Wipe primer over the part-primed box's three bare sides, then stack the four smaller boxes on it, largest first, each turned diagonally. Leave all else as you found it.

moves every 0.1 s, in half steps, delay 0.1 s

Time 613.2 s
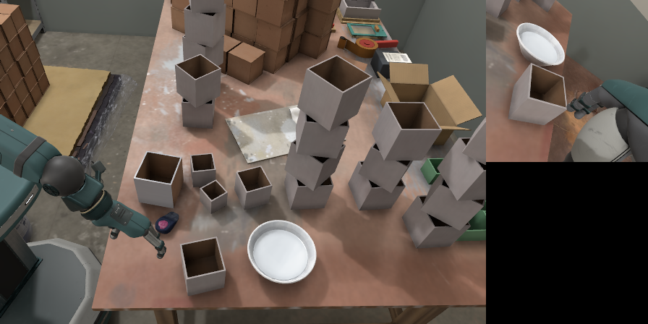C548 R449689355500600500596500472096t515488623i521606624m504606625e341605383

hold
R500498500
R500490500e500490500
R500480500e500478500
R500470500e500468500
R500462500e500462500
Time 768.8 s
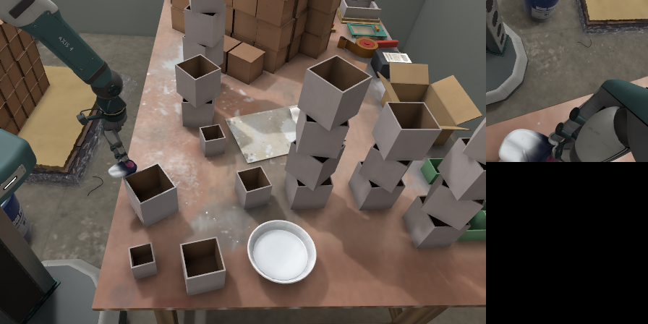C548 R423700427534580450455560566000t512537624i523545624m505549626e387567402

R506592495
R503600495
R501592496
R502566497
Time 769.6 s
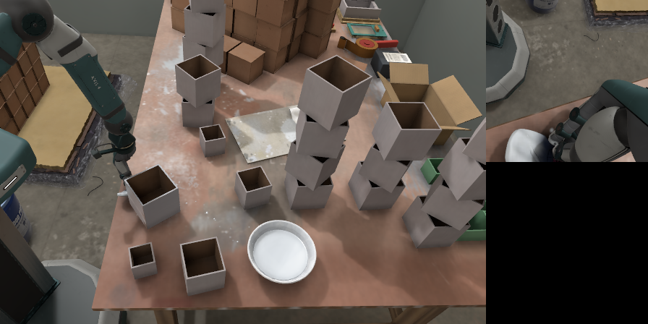C548 R425729425534580450455560566000t512537624i523545624m505549626e400587412

R501494516
R504460519
R511420522
R512402521
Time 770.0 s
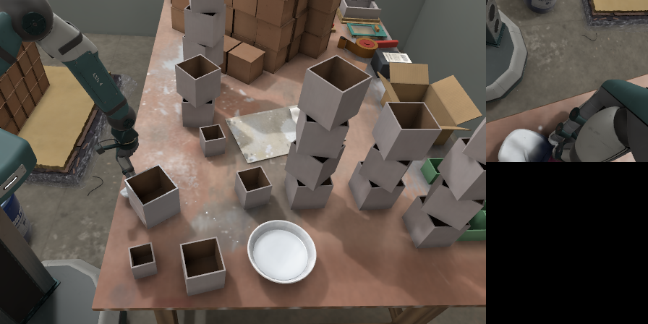C548 R427725429534580450455560566000t512537624i523545624m505549626e399586412

R512398521
R511398520500496500500
R509404518500488500500
R509428516499472502500
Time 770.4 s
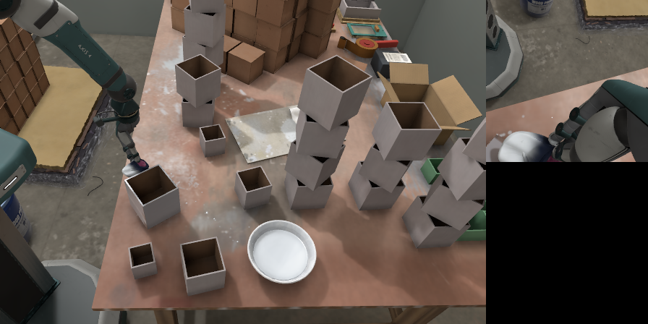C548 R430703434535580451454560566000t512537624i523545624m505549626e391572406

R510456514499458502500
R509474511500452500500
R509480508500452500500
R509480508500452500500
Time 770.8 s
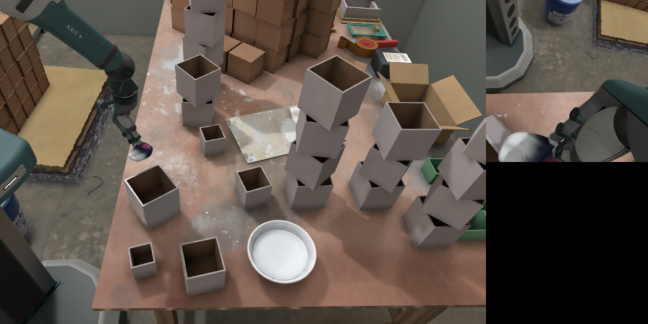C548 R432692437547580462438560550000t512537624i523545624m505549626e386567403

R509480508500452500500
R510480510499452502500
R512480508499452502500
R512480508500452500500
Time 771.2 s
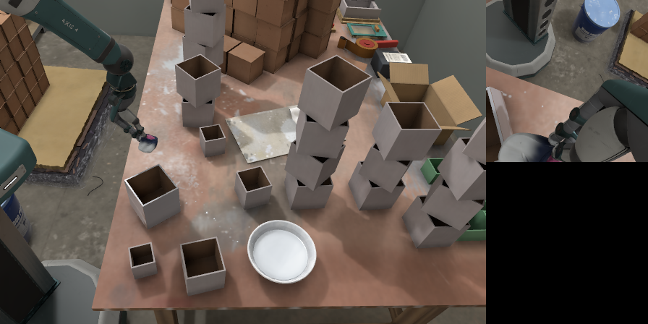C548 R434688440557580481424560525000t512537624i523545624m505549626e385565402

R512480508500454500500
R507488505500472500500
hold
hold
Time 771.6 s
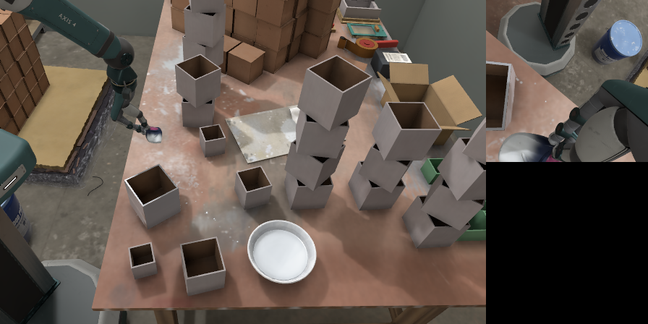C548 R437684442560580499420560501000t512537624i523545624m505549626e384564400

R500500500500500500500
hold
hold
hold
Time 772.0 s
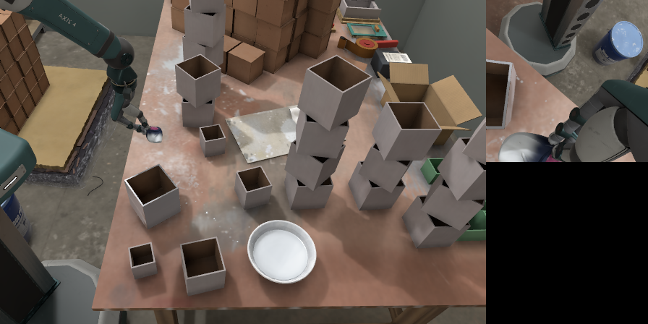C548 R437684442560580500420560500000t512537624i523545624m505549626e384564400

hold
R504522498500520500500
R508544496500542500500
R511554495500550500500
